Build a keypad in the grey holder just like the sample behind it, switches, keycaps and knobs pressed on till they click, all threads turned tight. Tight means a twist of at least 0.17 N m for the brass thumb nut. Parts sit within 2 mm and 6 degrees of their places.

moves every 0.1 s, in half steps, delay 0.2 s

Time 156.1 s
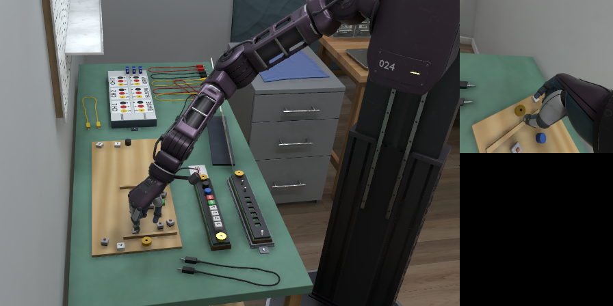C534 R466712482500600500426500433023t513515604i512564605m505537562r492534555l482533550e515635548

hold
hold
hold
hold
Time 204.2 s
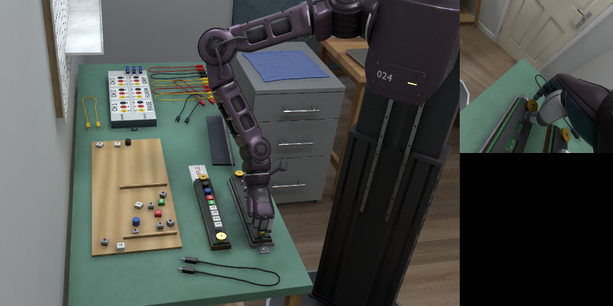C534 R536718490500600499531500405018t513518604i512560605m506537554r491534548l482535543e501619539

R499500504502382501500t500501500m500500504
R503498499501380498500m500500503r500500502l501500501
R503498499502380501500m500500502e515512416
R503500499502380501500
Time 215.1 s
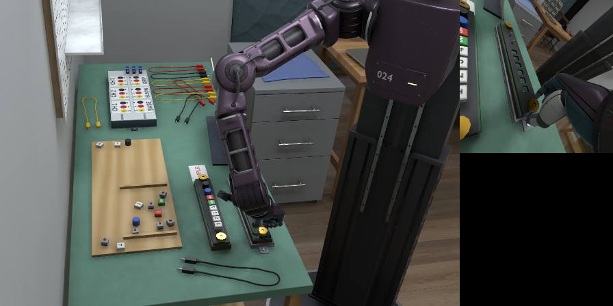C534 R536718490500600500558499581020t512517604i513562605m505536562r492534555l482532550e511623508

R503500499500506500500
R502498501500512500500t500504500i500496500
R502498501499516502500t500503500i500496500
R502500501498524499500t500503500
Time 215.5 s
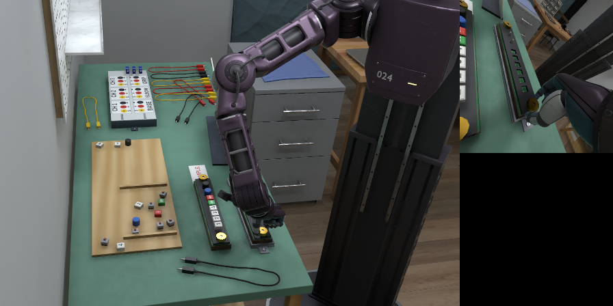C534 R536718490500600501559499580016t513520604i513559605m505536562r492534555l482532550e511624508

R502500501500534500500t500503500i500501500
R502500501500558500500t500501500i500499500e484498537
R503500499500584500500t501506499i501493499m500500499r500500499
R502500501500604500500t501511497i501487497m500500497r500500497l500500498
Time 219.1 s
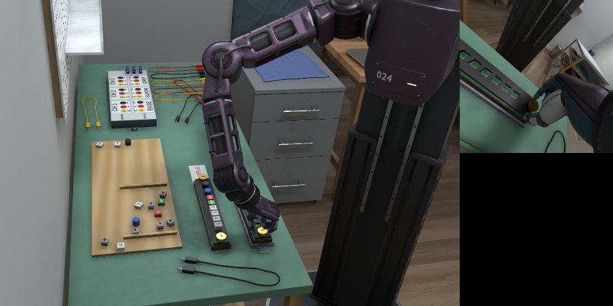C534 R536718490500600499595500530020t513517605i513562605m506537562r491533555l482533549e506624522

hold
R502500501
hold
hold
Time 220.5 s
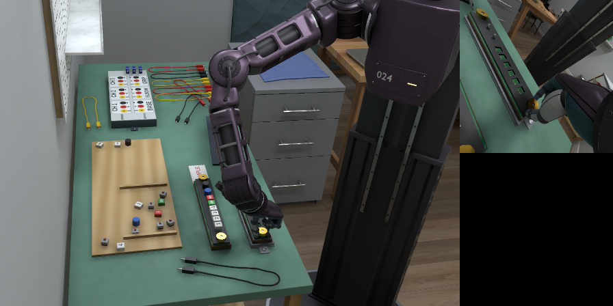C534 R536718490500600500578500562010t513524605i513557606m506537562r491533555l482533550e508624515

Rt506534482i504464479m500500497l501500498
R502502501r500500498
Ri506465480m500500497r500500498l501500498
Rr500500498l500500498
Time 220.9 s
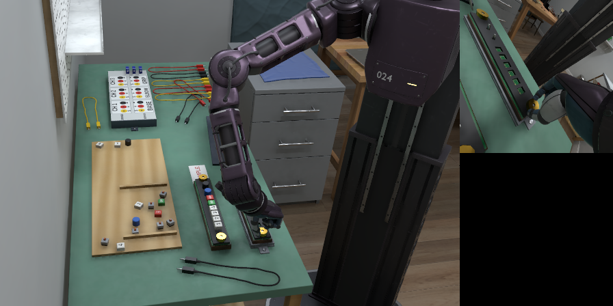C534 R536718490500600500578500562007t511526604i514554605m506537559r491533553l482533547e508624515

hold
Rm500500498r500500498l500500498
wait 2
R502502501500524500500t507534482m500501498r500501498l500501499
R502502501500558500500e487500538
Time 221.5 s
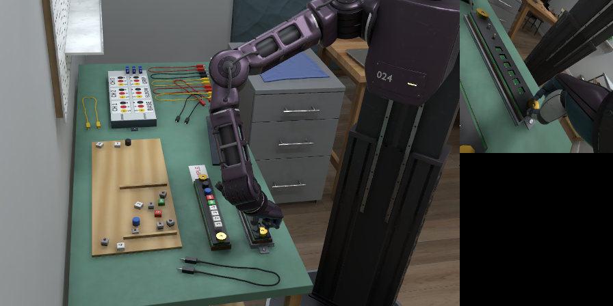C534 R536718490500600500578500562008t512526604i513554605m506537555r492533550l482533544e508624515

R502502501500556500500
R502502501500530500500
hold
hold
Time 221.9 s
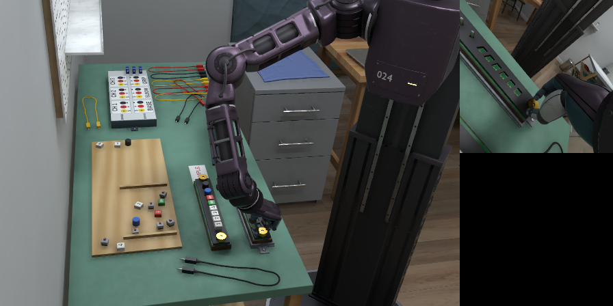C534 R536718490500600500592500539008t513526604i513554605m506538553r492534548l482534543e507624520

R502502501500536500500
R502502501500564500500
R501502503500552500500
hold
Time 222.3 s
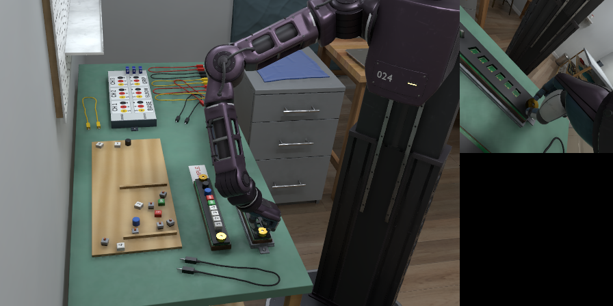C534 R536718490500600500596500528008t515525604i513554605m506538553r492534548l482534543e506624523

hold
R502502501500502500500
Re499496496
hold
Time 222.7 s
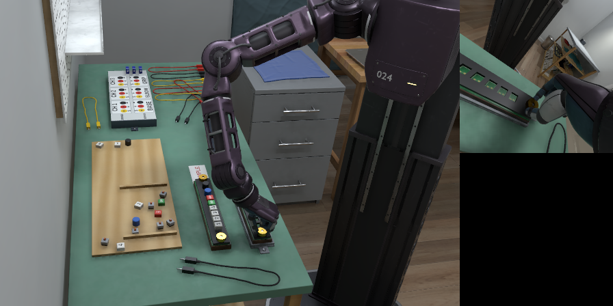C534 R536718490500600500600500505008t515526604i513554605m506538553r492534548l482534543e505624528

hold
Rt502534482r500501499l500501500
R504502501500516500500
R504502501500548500500
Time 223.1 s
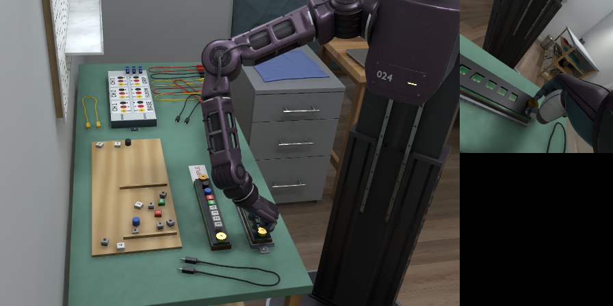C534 R536718490500600500600500504008t515526604i513554605m506538553r492534548l482534543e504623527

R504500501500560500500
R502500501500538500500r500501500
R503502499500514500500
hold
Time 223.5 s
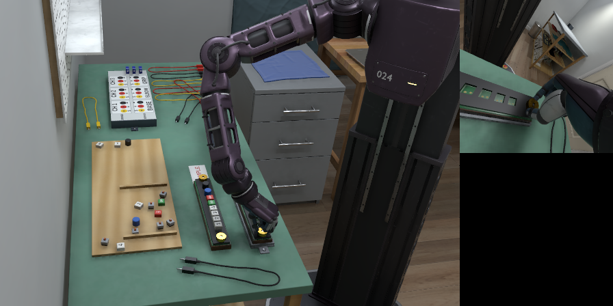C534 R536718490500600500598500480008t513526604i513554605m506538553r492535547l482535543e503623533

hold
R502502501500534500500
R503502499500564500500e495490534
R502500501500554500500
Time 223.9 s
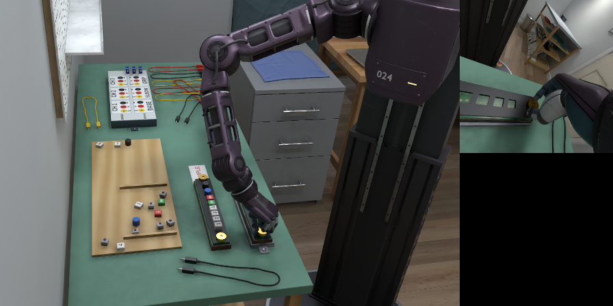C534 R536718490500600500596500474008t513525604i513554605m506538553r492536547l482535543e503623534

hold
hold
hold
R503502499500522500500
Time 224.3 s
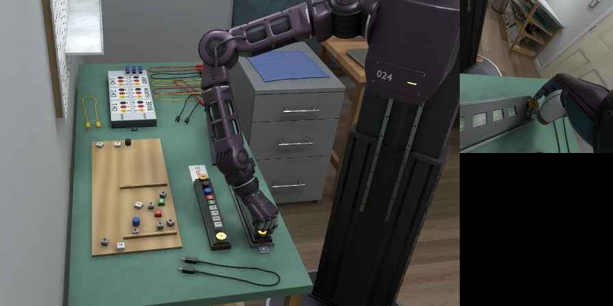C534 R536718490500600500584500445008t512526604i513554605m506538553r492536547l482535543e502622538

R503502499500538500500
R503500499500532500500
Rt507534482
hold
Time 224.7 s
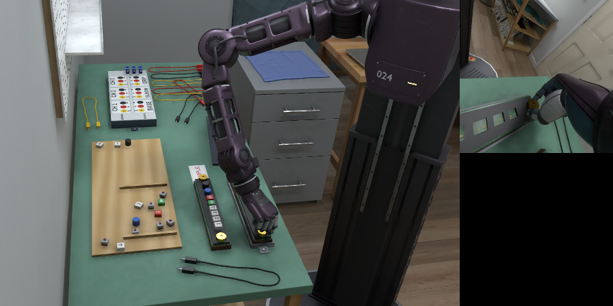C534 R536718490500600500576500435008t511526604i513554605m506538553r492536547l482535543e502621540

hold
R501500498500492500500t504519493i503481493
R501500498500486500500t499500500i500499500
R503502499500484500500t499498500i500502500
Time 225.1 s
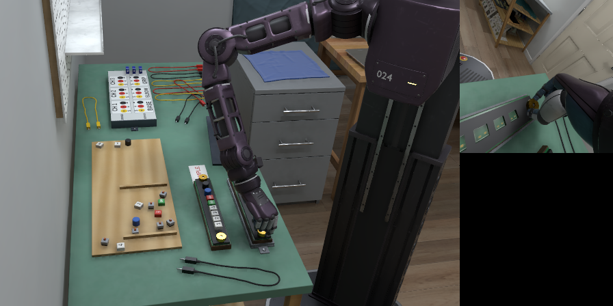C534 R536718490500600500572500430008t512525604i513554605m506538553r492536547l482535543e502620540

R503502499500486500500t498496500i499504500
R503500499500488500500t499492500i500507500m500499502r500500501l500500501
R503498499499484502500t500492500i499507500m500499506r500497503l500499503
R502496501499476502500t501495500i500503500m500498506r500499505
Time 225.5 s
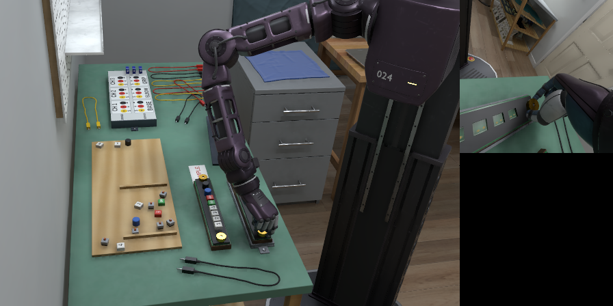C534 R536718490501600500578500438013t512522604i513557605m506538553r492536547l482535543e503622540

R502496501500462500500t501499500i499500500m500499506r500499503l501499504e500502481
R502498501500436500500i500499500m500500504r500500502l500500503
R503498499500408500500r500500502
R503498499502394501500m499501502e512510426
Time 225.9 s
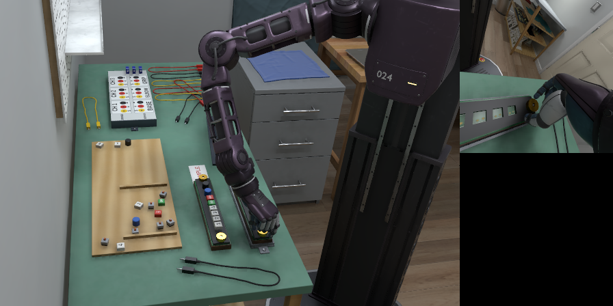C534 R536718490500600500588500452021t512516604i513562606m506536559r492534551l482534546e503622538

R503498499502392501500r500500502l500500501
R501500498501390503500r500500503l501499502e520502414
R500500500501398503500
R500500500502434501500
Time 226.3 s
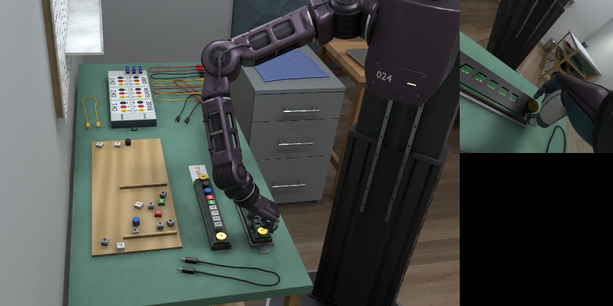C534 R536718490501600499598500519020t512516604i513562606m505537562r492534553l482534548e505624525

R502500501502474501500
R502500501
hold
hold
